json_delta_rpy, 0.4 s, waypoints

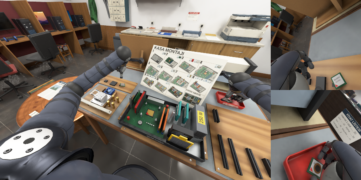R 747 -343 802, 0 0 -100, 56 -83 0, 26, tips 16 19 106, 16 75 108, 6 45 65, -10 42 57, -22 41 52. L 572 368 902, -12 21 -97, -83 -56 -2, 28, tips 16 -17 106, 16 -77 108, 6 -43 74, -10 -40 66, -22 -40 60. Base. Camera 125 37 1262, 66 32 -68, 44 -90 0

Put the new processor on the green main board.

{"right": {"position": {"x": 0.5, "y": 0.0, "z": 52.6}, "rotation": {"roll": 0.1, "pitch": 0.0, "yaw": 0.1}, "thumb": {"thumb_x": 0.8, "thumb_y": 0.6, "thumb_z": 0.3}, "index": {"index_x": -0.1, "index_y": 0.1, "index_z": 0.2}, "middle": {"middle_x": 0.0, "middle_y": -0.2, "middle_z": 6.3}, "ring": {"ring_x": 0.0, "ring_y": 0.0, "ring_z": 4.3}, "little": {"little_x": 0.0, "little_y": -1.0, "little_z": 3.3}}, "left": {"position": {"x": 0.6, "y": 0.5, "z": -0.1}, "rotation": {"roll": -0.1, "pitch": -0.1, "yaw": -0.2}, "thumb": {"thumb_x": -0.1, "thumb_y": 0.1, "thumb_z": -0.1}, "index": {"index_x": -0.5, "index_y": 0.8, "index_z": 0.7}, "middle": {"middle_x": 0.6, "middle_y": -0.1, "middle_z": 0.5}, "ring": {"ring_x": 0.1, "ring_y": -0.1, "ring_z": -0.7}, "little": {"little_x": 0.4, "little_y": -0.3, "little_z": -0.9}}, "base": {"forward": 0.1, "left": 0.0, "turn_left": 0.0}}
